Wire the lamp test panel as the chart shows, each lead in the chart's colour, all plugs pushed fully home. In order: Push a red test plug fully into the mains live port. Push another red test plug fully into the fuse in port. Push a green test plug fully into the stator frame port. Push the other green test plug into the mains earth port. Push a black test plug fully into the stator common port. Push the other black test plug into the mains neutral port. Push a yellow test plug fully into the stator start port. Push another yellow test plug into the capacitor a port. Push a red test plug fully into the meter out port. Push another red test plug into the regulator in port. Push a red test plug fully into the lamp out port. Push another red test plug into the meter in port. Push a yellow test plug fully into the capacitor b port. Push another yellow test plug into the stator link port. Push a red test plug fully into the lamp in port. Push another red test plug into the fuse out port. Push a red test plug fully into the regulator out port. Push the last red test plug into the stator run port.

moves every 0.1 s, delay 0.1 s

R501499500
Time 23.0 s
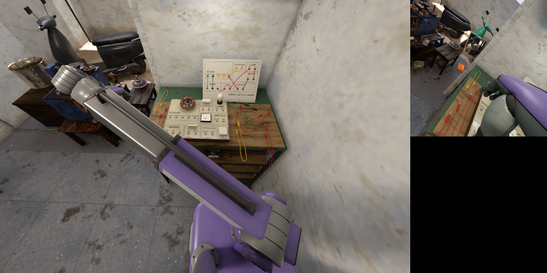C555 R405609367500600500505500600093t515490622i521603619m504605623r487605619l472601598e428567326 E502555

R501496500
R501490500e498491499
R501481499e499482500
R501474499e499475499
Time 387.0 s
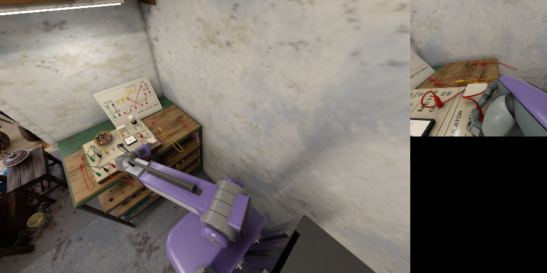C550 R397689385461567563585500553000t522536605i519557603m507532570r491528565l483531556e416651326 E458550

Rt500496499i500503500l501500500
Rt499494500i499507501m500500504r500500503l501500504
Rt497496501i499506502m500501507r500500505l500500505
Rt496499500m500502512r500502508l500501510
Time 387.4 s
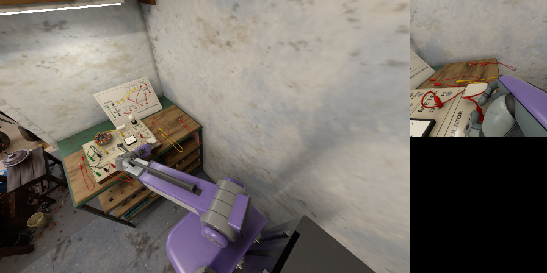C550 R397689386461567563585500553001t522531605i519562603m507532572r492528566l483531558e416651326 E458550

Rt497500499i500502501m500502507r500501506l500500505
R502498499t498499499i499502501m500502506l500501508
R504496496m499502504r500501503
R507491491r500501503l499501506
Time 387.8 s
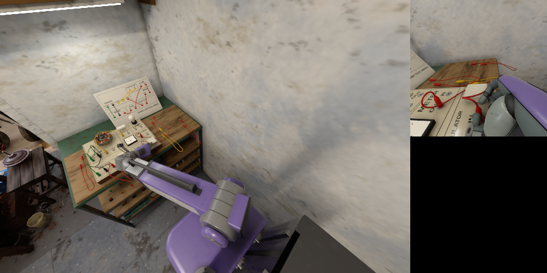C550 R397689385461567563585500553004t518530604i518565605m507534581r492529574l483531565e417651326 E458550

R510487485m500501503l500501502
R512485477r500501502l500501502
R513487473m500501502
R509491481m500501502
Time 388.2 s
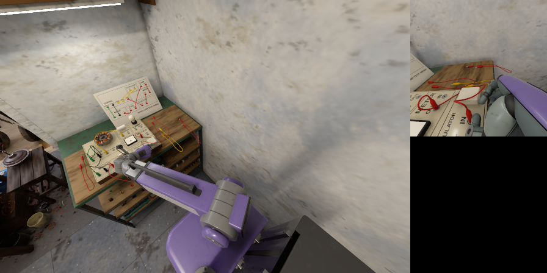C550 R401684378461567563585500553006t518529604i518566605m507536585r492531578l482532570e420647321 E458550

Rl500500501
hold
hold
hold
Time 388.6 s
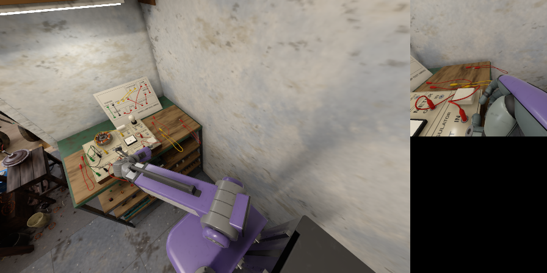C550 R402682375461567563585500553007t518529604i518566605m507537586r492531579l482532571e422645317 E458550

R501491500
R501482501500498499500
R502471505499493496500
R502466511499486492500
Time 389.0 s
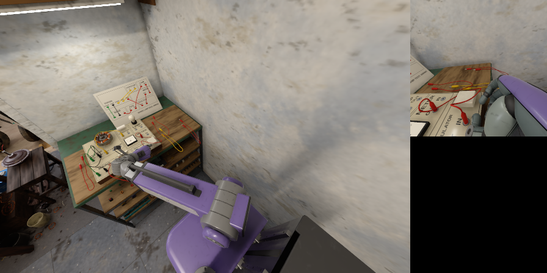C550 R402678375460568562584499554007t518529604i518566605m507537586r492531579l482532571e423643317 E458550

R502468520498480488500
R501474528499477485500
R501482534499476485500
R501489535500475485500
